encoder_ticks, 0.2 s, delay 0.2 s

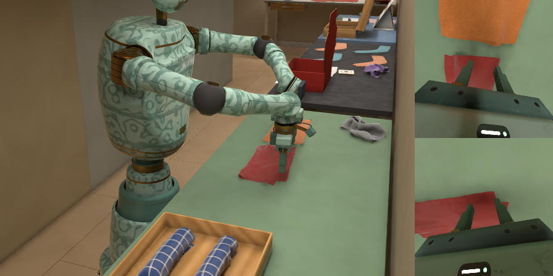R joints 92 20 -99 76 -122 92 21, 556 -105 844, 0 0 -100, 14 -99 0, 47. L joints 94 29 -104 90 111 -88 -3, 517 137 842, 0 0 -100, 100 -2 0, 47. Torso joints 288. Base. Camera 805 -1503 1512, -32 87 -38, 94 34 0
3090,2281,919,2915,664,3089,2293,47,3121,2376,865,3072,3313,1048,2011,47,288,0,0,2048

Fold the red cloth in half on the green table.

3070,2258,927,2872,651,3084,2369,47,3108,2372,865,3059,3300,1057,2001,47,288,0,0,2048
